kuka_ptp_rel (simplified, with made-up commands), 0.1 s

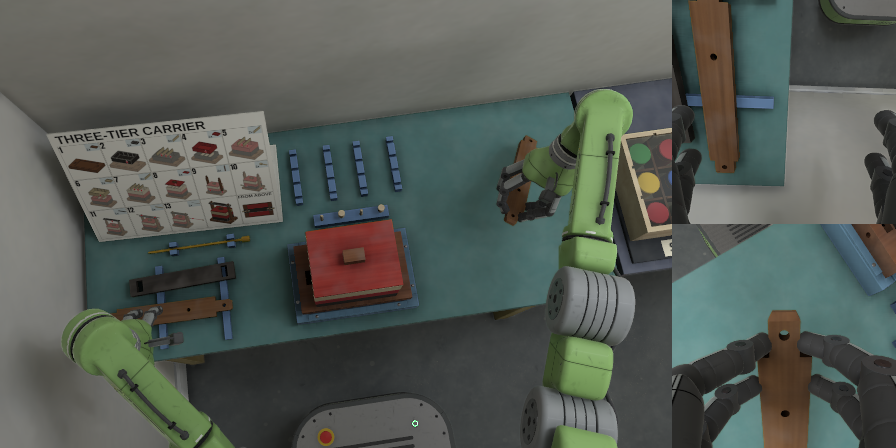R joints 20 34 55 4 77 -150 -13, 550 -310 147, -26 35 -90, 55 82 16, 16, tips 18 -15 146, 18 17 146, -18 25 146, -18 -25 146. L joints 34 -25 71 72 71 -160 37, 381 400 120, 0 0 -100, -100 -1 0, 126, tips 18 74 147, 18 -74 147, -18 -74 147, -18 74 147. Torso joints 721. Base. Camera 268 67 1235, 26 -3 -96, -14 -99 -1

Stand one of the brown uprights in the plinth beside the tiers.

R: PTP_REL {A1 0.32, A2 -0.47, A3 0.45, A4 0.27, A5 3.35, A6 -0.79, A7 6.14}
R: GRIP(0.8)
L: PTP_REL {A1 -0.01, A2 0.20, A3 -0.61, A4 0.33, A5 -0.25, A6 0.27, A7 -0.24}
SET_torso({t1 1.7})
